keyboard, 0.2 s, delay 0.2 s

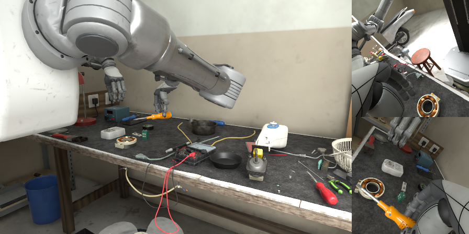R -61 232 1114, 1 100 -1, -51 1 86, 20, tips 16 33 134, 24 68 135, 6 70 135, -12 68 131. L -287 178 1195, 1 100 0, -61 0 80, 42, tips 14 -22 134, 25 -80 135, 6 -80 135, -11 -80 131. Camera 389, 0 22 98, 100 1 0

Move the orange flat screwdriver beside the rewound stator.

R> a4 f40 w4 q1 x15 L> x1
